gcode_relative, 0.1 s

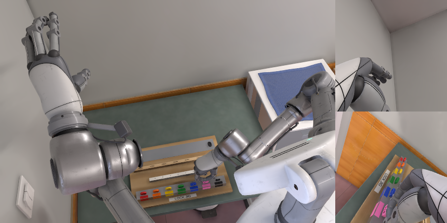R 436 -160 53, 0 0 -100, 53 85 0, 0, tips 19 44 120, 20 54 121, 7 47 75, -11 44 67. L 505 146 852, 76 -62 -17, -35 -19 -92, 104, tips 9 10 133, 25 -112 135, 6 -113 135, -11 -113 131. Base. Camera -7 313 1235, 52 -39 -76, -66 -75 -8

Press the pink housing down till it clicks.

T1 G91 G1 X3.6 Y-1.6 Z2.4 A-2.5 B-3.7 C-0.7 S0.0
T1 M100 (thumb) -0.5 -5.9 2.2
T1 M100 (index) -1.1 5.9 2.7
T1 M100 (ring) 0.0 -0.4 1.4
